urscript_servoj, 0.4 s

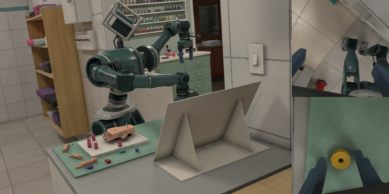R joints 85 27 -94 91 -95 84 -114, 480 -91 30, 0 -1 -100, -3 -100 1, 47. L joints -9 121 37 124 -51 92 -133, 307 281 278, 0 0 -100, 0 -100 0, 110. Torso joints 383. Base. Camera 1290 -1471 529, -59 78 -22, 81 58 -11
servoj([1.4849, 0.4671, -1.6442, 1.5912, -1.6542, 1.4676, -1.9816]) # right
rq_move(147) # right
servoj([-0.1559, 2.1062, 0.6401, 2.1606, -0.8857, 1.6086, -2.3207]) # left
rq_move(0) # left
set_torso([0.383])
set_base([0.000, 0.000, 0.0000])

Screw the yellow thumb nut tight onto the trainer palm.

servoj([1.4745, 0.4664, -1.6499, 1.5879, -1.6647, 1.4569, -1.9819]) # right
set_base([0.000, 0.000, -0.0001])
